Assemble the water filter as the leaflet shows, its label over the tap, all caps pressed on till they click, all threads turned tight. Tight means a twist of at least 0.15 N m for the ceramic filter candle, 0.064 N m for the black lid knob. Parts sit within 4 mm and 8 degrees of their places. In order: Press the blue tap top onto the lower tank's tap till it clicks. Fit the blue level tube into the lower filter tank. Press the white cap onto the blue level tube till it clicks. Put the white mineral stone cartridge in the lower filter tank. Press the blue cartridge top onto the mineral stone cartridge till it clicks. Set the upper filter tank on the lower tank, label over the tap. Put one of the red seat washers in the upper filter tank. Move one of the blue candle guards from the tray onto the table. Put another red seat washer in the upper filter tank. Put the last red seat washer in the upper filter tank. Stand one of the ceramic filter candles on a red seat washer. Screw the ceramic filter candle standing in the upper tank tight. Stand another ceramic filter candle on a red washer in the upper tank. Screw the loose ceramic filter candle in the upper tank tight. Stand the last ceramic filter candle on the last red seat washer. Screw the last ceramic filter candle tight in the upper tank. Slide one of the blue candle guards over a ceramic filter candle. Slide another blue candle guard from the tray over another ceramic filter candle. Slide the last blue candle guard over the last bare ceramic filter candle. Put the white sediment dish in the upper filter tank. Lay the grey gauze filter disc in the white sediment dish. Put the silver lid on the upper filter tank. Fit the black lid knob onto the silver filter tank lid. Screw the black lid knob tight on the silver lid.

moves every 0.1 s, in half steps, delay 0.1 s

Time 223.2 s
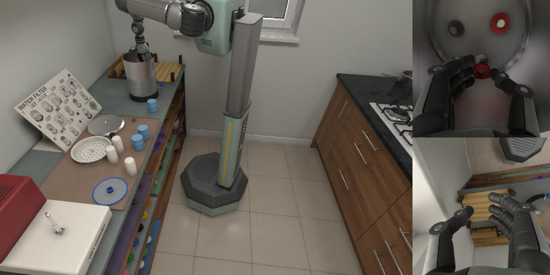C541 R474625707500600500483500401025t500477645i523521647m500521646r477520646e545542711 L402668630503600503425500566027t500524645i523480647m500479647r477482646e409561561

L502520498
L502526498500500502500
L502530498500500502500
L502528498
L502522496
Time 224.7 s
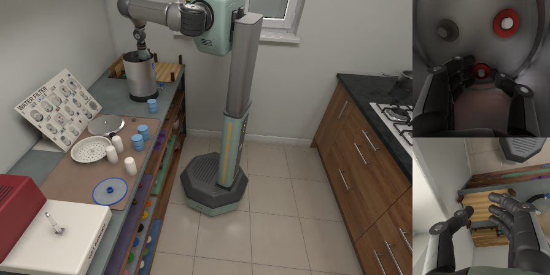C541 R474625707500600500483500401025t500477645i523521647m500521646r477520646e545542711 L402677630502600503425499566027t500523645i523481646m500479647r477482646e409567563

Lt500502500i500498500m500499500r500498500
Li500498500m500498500
Lt500503500i500495500m500496500r500496500
L502498496t500504500i500494500m500494500r500496500
Lt500502500i500494500m500494500
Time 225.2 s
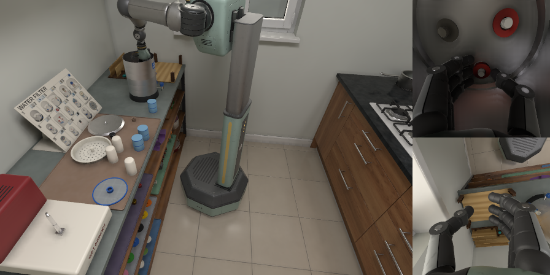C541 R474625707500600500483500401025t500477645i523521647m500521646r477520646e545542711 L402677630502600503425499566031t500526645i523479646m500477647r477480646e409567563

Li500496501
L500496496i500499500m500499500
L500486496i500501500m500501500
L502472498i500501500r500498500
L502446498i500500501
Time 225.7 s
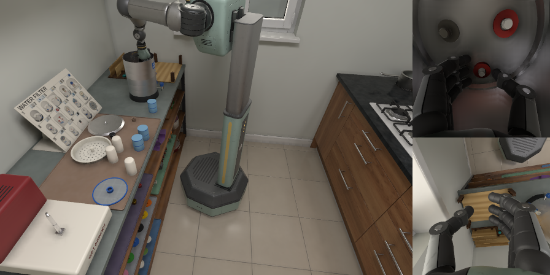C541 R474625707500600500483500401025t500477645i523521647m500521646r477520646e545542711 L402676630502600503425499566038t500528645i523474646m500472647r477476646e409566563

L502424496i500499500m500501500
L502412496
L502410496r500499500
L502410498
L502420498
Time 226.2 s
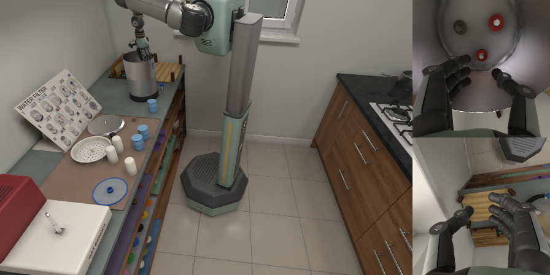C541 R474625707500600500483500401025t500477645i523521647m500521646r477520646e545542711 L402656630501600504425499566037t500528645i523474646m500474647r477475646e409554559

L502440498
L500464496
L500484496
L500494496
hold
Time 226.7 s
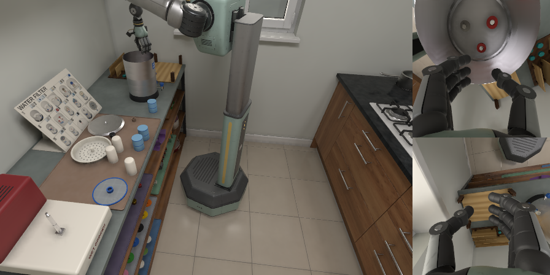C541 R474625707500600500483500401025t500477645i523521647m500521646r477520646e545542711 L402643630502600503425499566037t500528645i523474646m500474647r477474646e410546557

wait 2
Lt500507502i500489503m500493502r500488503
Lt500523505i500465503m500478504r500464503
Lt500538502i500446496m500462502r500446496
Lt500538499i500439483m500460498r500439483
Lt500531495i500455480m500472496r500455480
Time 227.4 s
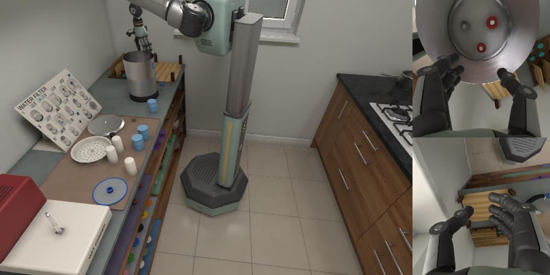C541 R474625707500600500483500401025t500477645i523521647m500521646r477520646e545542711 L402643630502600503425499566073t500545649i523444650m500454651r477443650e410546557

hold
Lt500511497i500489491r500492493
Lt500505499m500498499r500496496
hold
L502498494t500498500m500501500
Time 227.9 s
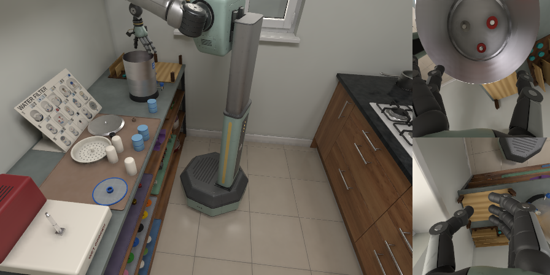C541 R474625707500600500483500401025t500477645i523521647m500521646r477520646e545542711 L402643630502600503425499566126t500576645i523399630m500427647r477400631e410546557

L503496486500494500500t500494500m500505500
L503492474500488502500t500491500m500508500
L504488452498478502500t500490500m500510500
L504484430498468500500t500490499m500510499e485486447
L506480412498458500500t500492499m500511499e486476431
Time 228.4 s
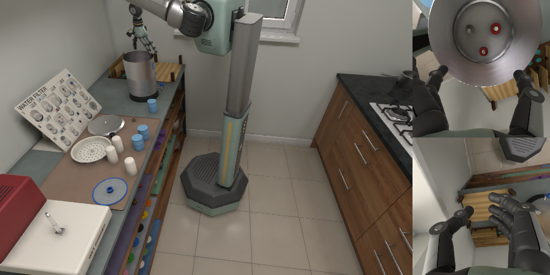C541 R474625707500600500483500401025t500477645i523521647m500521646r477520646e545542711 L402641625500600502419499558115t500567646i523398629m500435647r477398629e408545552

L505478400496452500500t500493500m500511500e490470422
L505482398496452498500t500494500m500511500e492480420
L505490400496452498500t500494500m500511500e496484420
L505504400496450498500t500493500m500512496e500486424
L505516402496452498500t500492499m500512491e498502422
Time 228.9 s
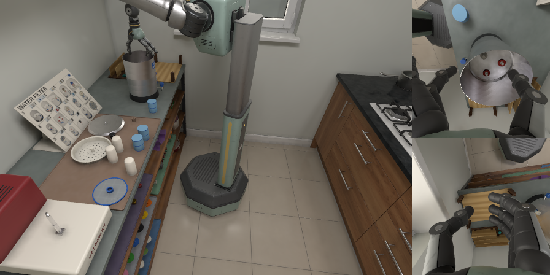C541 R474625707500600500483500401025t500477645i523521647m500521646r477520646e545542711 L403637599500600500402500518089t500557645i523398629m500451646r477398629e405539529

L505530400498452498500t500491499m500511487e496522418
L505544400498452498500t500491498m500510488
L505558400498452498500t500491495m500504493
L505572400496452496500t500491492m500504496
L505578402498452496500t500490489m500503499
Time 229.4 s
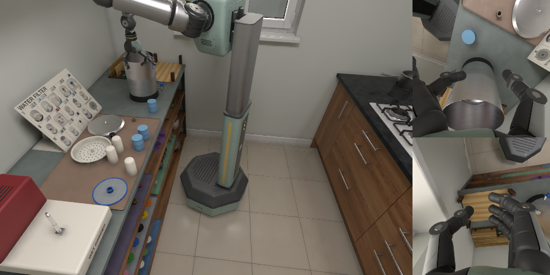C541 R474625707500600500483500401025t500477645i523521647m500521646r477520646e545542711 L404647572502600498404502471060t500546644i523398629m500469632r477398629e405545505

L505584402498452498500t500490488m500503499
L507586400498452498500t500490491
L507584402498454498500t500494500i500501501m500509497r500502502e528568418
L505584402498454498500t500505504i500499500m500501500r500499500e536572418
L505584402500452498500t500503499e542560426
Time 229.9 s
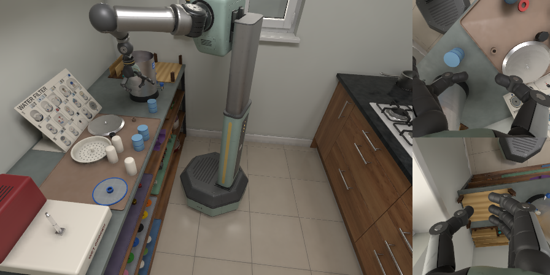C541 R474625707500600500483500401025t500477645i523521647m500521646r477520646e545542711 L405670545506600498427503432041t500531630i523398629m500473630r477398629e410562483

L505584402500452498500t500499497e550556429
L505584400500452498500i500501501e551550437
L505584402500452498500t500496498i500502502m500507497r500501500e546534450
L505582404500454498500t500489496i500504504m500518492r500503502e538526462
L506572416502458498500t500499500i500501500m500498500r500498498e533522470
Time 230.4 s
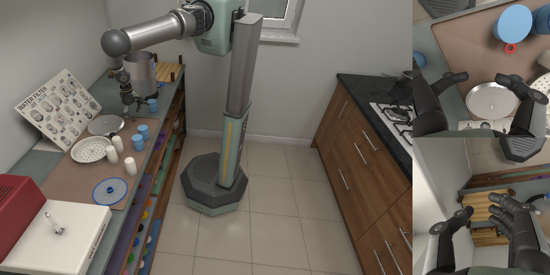C541 R474625706500600500483500401025t500477645i523521647m500521646r477520646e545542711 L406694518510600501466504406040t500531629i523397629m500474630r477399631e423576464

L506562428502464498500i500499499m500493503e525520479
L503542448500476500500r500493494
L500524470500486500500t500502501r500496496
L501512486500492500500r500497497
Lr500499499
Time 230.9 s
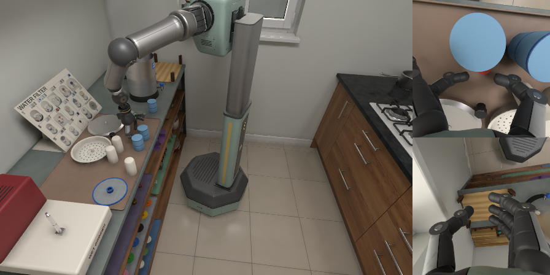C541 R474624706500600500483501401025t500477645i523521647m500521646r477520646e545542711 L406709501511599504494505400039t500530629i523397629m500473631r477398630e429581459

hold
hold
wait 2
L504498502
L504498504
hold
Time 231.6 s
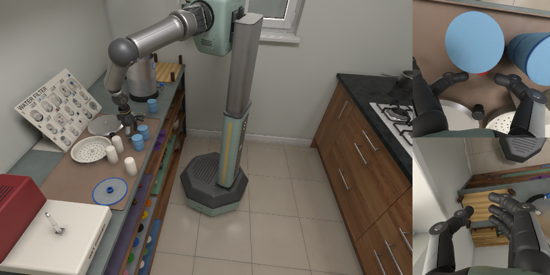C541 R474625706500600500483500401025t500477645i523521647m500521646r477520646e545542711 L406710500511599504495505400040t500530629i523397629m500472631r477397629e429581459

hold
hold
L500518498
L498536498
L500538500
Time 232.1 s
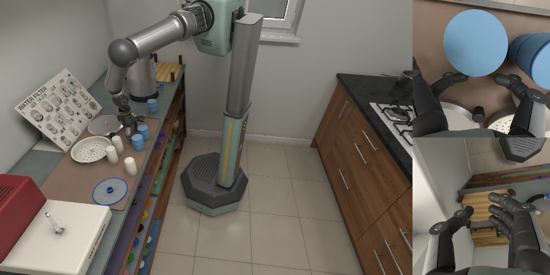C541 R474625706500600500483500401025t500477645i523521647m500521646r477520646e545542711 L406713500511599504495505400040t500530629i523397629m500472631r477397629e428582460

L500530500
L502520500
L502510498
hold
hold
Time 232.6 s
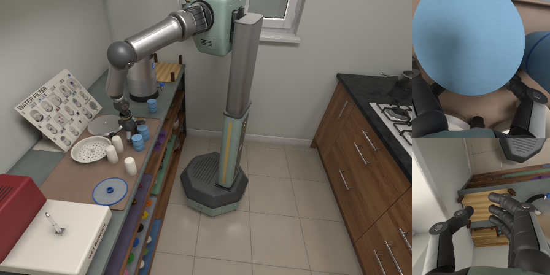C541 R474625707500600500483500401025t500477645i523521647m500521646r477520646e545542711 L406718500511599504495505400039t500529628i523397629m500472631r477397629e425585463

L502504500t500497501m500504500
Lt500494501m500505500
Lt500491501
Lt500496501m500505500
Lm500505500
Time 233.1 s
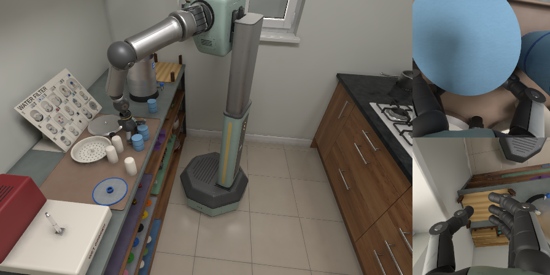C541 R474625706500600500483500401025t500477645i523521647m500521646r477520646e545542711 L406718500511599504495504400032t500526628i523397629m500476631r477397629e425585463

Lt500498501m500505500
hold
Lt500501500i500501501m500502499r500501501
Lt500499499i500505504m500504497r500505504
Li500506505m500504498r500506505
Lt500496500i500506505m500505498r500506505
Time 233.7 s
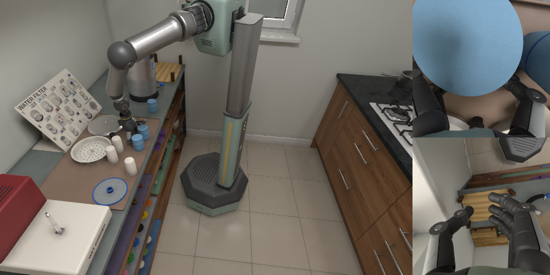C541 R474625707500600500483500401025t500477645i523521647m500521646r477520646e545542711 L406719500511599504495504400028t500526627i523400631m500481630r477400631e425585463

Li500506505m500504499r500506505
Li500506505r500506505
Li500507505r500506505
Li500504503r500506505
L502500502t500496500i500502501
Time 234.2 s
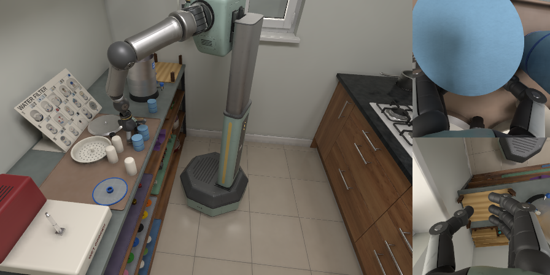C541 R474625707500600500483500401025t500477645i523521647m500521646r477520646e545542711 L406719500511599504495505400027t500526628i523408638m500482630r477403634e425585463

L502494502i500502501m500504499r500506504
L502480500
L502462500t500496499i500503502
L499454512500502500500t500497499m500503499r500503502
L496458532500506500500i500501500
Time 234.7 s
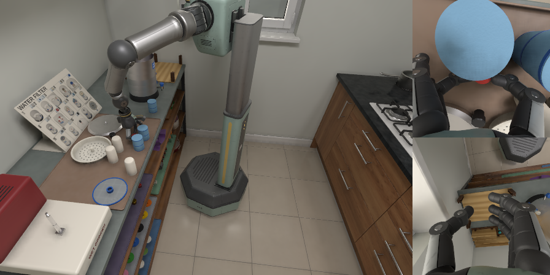C541 R474625707500600500483500401025t500477645i523521647m500521646r477520646e545542711 L406713501511599505495505400026t500525629i523411640m500481631r477409638e427583461

L487466559500512500500i500498499
L476480585500518500500i500498498r500500499
L471488602498522500500e438512575
L471492606498522500500i500498498e436510585
L475492599500520500500i500499499e446512583
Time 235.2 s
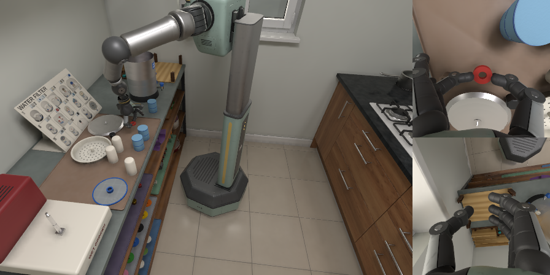C541 R474624707500600501483501401025t500477645i523521647m500521646r477520646e545542711 L400707522511599503480505402027t500525629i523411639m500481631r477411639e419583470

L482494581500516500500e460510570
L487494561500512500500
L492494540500508500500
L495498520500504502500
hold
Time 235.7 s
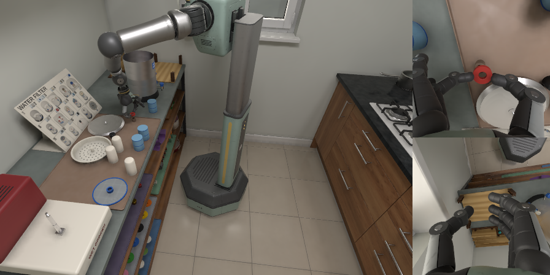C541 R474625707500600500483500401025t500477645i523521647m500521646r477520646e545542711 L396705540512599501468504405027t500525629i523410638m500481631r477410638e409585486

hold
L502498498
hold
hold
L502506500
L502514500
